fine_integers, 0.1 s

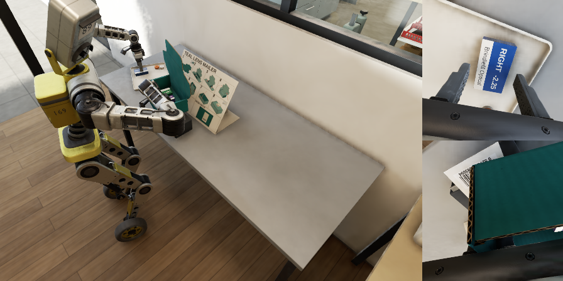R 383 -95 907, 46 0 -89, 0 100 0, 9. L 382 501 834, 0 0 -100, 6 100 0, 64. Base. Camera 113 -1061 1791, 30 60 -74, 89 -45 0
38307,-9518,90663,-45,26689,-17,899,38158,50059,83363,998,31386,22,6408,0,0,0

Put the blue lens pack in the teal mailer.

38306,-9505,90716,-22,26672,64,0,38155,50059,80963,995,31367,19,6107,28,-2,2
